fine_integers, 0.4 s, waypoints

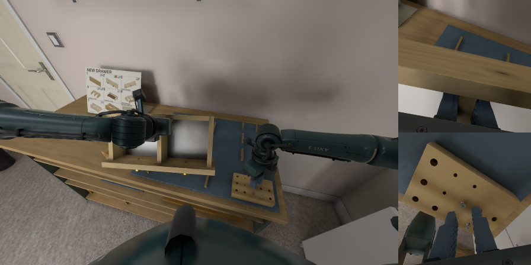R 341 -238 77, -15 -7 -99, 43 -90 0, 20. L 510 88 244, 82 -15 -56, -18 -98 1, 14. Base. Head -5 42. Camera 114 -7 549, 74 -7 -67, -9 -100 0
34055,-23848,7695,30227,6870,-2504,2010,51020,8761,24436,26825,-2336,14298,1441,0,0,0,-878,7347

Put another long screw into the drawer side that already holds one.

34072,-23729,5513,30242,6879,-2635,2010,50855,8767,24697,26894,-2337,14180,42,-7,4,-2,-900,7349
